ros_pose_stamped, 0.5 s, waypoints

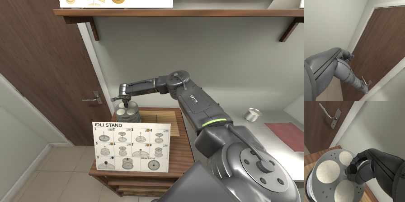R 676 -210 1107, -1 1 -100, 96 -29 -2, 24, tips 12 21 104, 21 58 105, 6 59 105, -8 35 48, -18 35 43. L 497 148 1523, 73 -56 -39, -62 -78 -3, 81, tips 13 10 103, 18 -89 104, 3 -89 105, -11 -90 102, -24 -88 86. Base. Head -35 40. Camera 125 -49 1604, 62 -44 -65, -58 -82 0
right_pose: {position: {x: 0.6756, y: -0.2102, z: 1.1071}, orientation: {x: -0.803, y: -0.595, z: 0.003, w: 0.007}}
right_gripper: {position: 0.0244}
right_thumb: {thumb_x: 0.0122, thumb_y: 0.0214, thumb_z: 0.1039}
right_index: {index_x: 0.0210, index_y: 0.0583, index_z: 0.1052}
right_middle: {middle_x: 0.0058, middle_y: 0.0585, middle_z: 0.1053}
right_ring: {ring_x: -0.0084, ring_y: 0.0347, ring_z: 0.0480}
right_little: {little_x: -0.0181, little_y: 0.0347, little_z: 0.0431}
left_pose: {position: {x: 0.4972, y: 0.1481, z: 1.5230}, orientation: {x: 0.785, y: -0.285, z: 0.524, w: 0.169}}
left_gripper: {position: 0.0806}
left_thumb: {thumb_x: 0.0126, thumb_y: 0.0103, thumb_z: 0.1033}
left_index: {index_x: 0.0178, index_y: -0.0890, index_z: 0.1043}
left_middle: {middle_x: 0.0033, middle_y: -0.0895, middle_z: 0.1053}
left_ring: {ring_x: -0.0106, ring_y: -0.0901, ring_z: 0.1021}
left_little: {little_x: -0.0237, little_y: -0.0879, little_z: 0.0857}
base: {forward: 0.0000, left: 0.0000, turn_left: 0.000}
head: {pan: -0.615, tilt: 0.701}

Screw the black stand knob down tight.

right_pose: {position: {x: 0.6766, y: -0.2090, z: 1.1075}, orientation: {x: -0.923, y: -0.385, z: 0.001, w: -0.001}}
right_gripper: {position: 0.0264}
right_thumb: {thumb_x: 0.0117, thumb_y: 0.0200, thumb_z: 0.1042}
right_index: {index_x: 0.0210, index_y: 0.0591, index_z: 0.1052}
right_middle: {middle_x: 0.0057, middle_y: 0.0602, middle_z: 0.1053}
right_ring: {ring_x: -0.0083, ring_y: 0.0344, ring_z: 0.0485}
right_little: {little_x: -0.0176, little_y: 0.0343, little_z: 0.0433}
left_pose: {position: {x: 0.4974, y: 0.1496, z: 1.5229}, orientation: {x: 0.785, y: -0.285, z: 0.523, w: 0.169}}
base: {forward: -0.0002, left: 0.0000, turn_left: 0.000}
